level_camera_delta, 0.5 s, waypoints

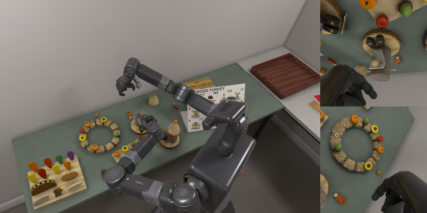R -106 1088 1052, 28 88 39, -84 42 -34, 33, tips 15 14 124, 16 79 125, 7 44 74, -10 40 66, -21 39 60. L -27 1153 922, -60 0 80, -40 -87 -30, 17, tips 15 -25 124, 15 -69 126, 6 -44 74, -9 -40 66, -22 -39 60. Base. Camera 1374, 6 75 66, 100 -7 0

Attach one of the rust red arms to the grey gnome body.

R498502502500500500500t500500500i500500500m500499499r500500500l500500500 L498501502500500500499t500500500i500499500m500500499r500500500l500500500 B543482629
